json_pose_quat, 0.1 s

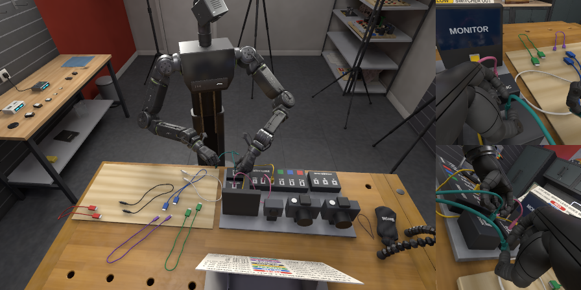R 492 -33 66, 36 36 -86, 74 45 49, 3, tips 15 27 90, 16 48 92, 5 38 52, -9 36 47, -18 35 43. L 546 40 76, -18 -65 -74, -96 26 0, 9, tips 15 -24 91, 15 -55 92, 6 -36 62, -8 -35 54, -18 -33 49. Base. Camera 1271 -134 925, -73 10 -68, 17 98 -4
{"right": {"position": [0.492, -0.033, 0.066], "rotation": [0.076, 0.462, 0.847, 0.251], "gripper": 0.003, "thumb": [0.015, 0.027, 0.090], "index": [0.016, 0.048, 0.092], "middle": [0.005, 0.038, 0.052], "ring": [-0.009, 0.036, 0.047], "little": [-0.018, 0.035, 0.043]}, "left": {"position": [0.546, 0.040, 0.076], "rotation": [0.286, 0.566, -0.741, 0.219], "gripper": 0.009, "thumb": [0.015, -0.024, 0.091], "index": [0.015, -0.055, 0.092], "middle": [0.006, -0.036, 0.062], "ring": [-0.008, -0.035, 0.054], "little": [-0.018, -0.033, 0.049]}, "base": [0.000, 0.000, 0.000]}

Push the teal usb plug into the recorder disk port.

{"right": {"position": [0.493, -0.033, 0.066], "rotation": [0.076, 0.462, 0.847, 0.250], "gripper": 0.000, "thumb": [0.016, 0.032, 0.088], "index": [0.016, 0.043, 0.090], "middle": [0.005, 0.037, 0.053]}, "left": {"little": [-0.018, -0.033, 0.050]}}
